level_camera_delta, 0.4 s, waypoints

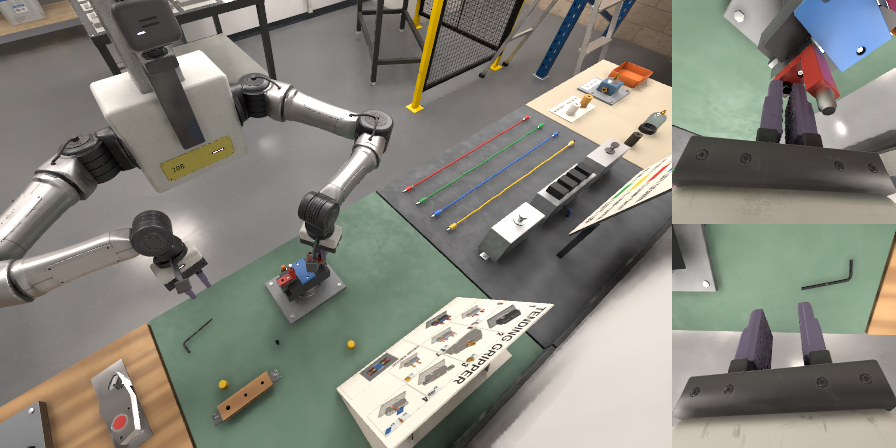R -331 688 318, 23 94 -23, -70 0 -71, 28. L -41 737 445, 0 100 0, -94 0 35, 8. Base. Camera 868, 0 81 59, 100 0 0

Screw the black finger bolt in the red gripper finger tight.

R500500500 L508500491500610500493 B500500500
